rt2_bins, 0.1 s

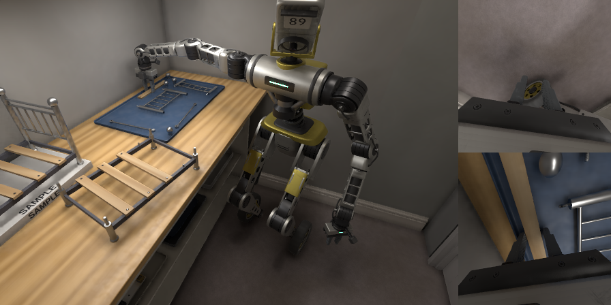R 113 -783 818, -1 -1 -100, -25 97 -1, 35. L 49 350 350, 0 0 -100, 71 -71 0, 30. Base. Camera 906 397 1430, -62 -48 -62, -62 79 0

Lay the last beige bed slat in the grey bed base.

0 128 128 128 128 128 128 255 128 128 128 128 128 128 185 128 128 128
